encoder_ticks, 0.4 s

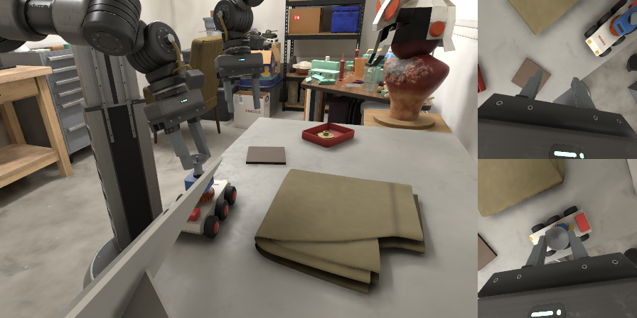R joints 51 4 -61 64 -61 -51 -89, 595 -1 132, 32 15 -94, 44 -90 0, 42. L joints 66 35 -94 112 -71 -39 -34, 469 196 172, 28 -7 -96, -25 -97 0, 57. Torso joints 934. Base. Camera 1083 -216 373, -76 49 -42, 55 84 -3
2624,2088,1350,2773,1350,1472,1040,42,2802,2443,983,3326,1238,1601,1663,57,934,0,0,2048

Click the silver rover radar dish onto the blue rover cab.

2625,2087,1351,2774,1346,1470,1044,64,2801,2443,983,3325,1239,1601,1662,57,935,0,0,2048
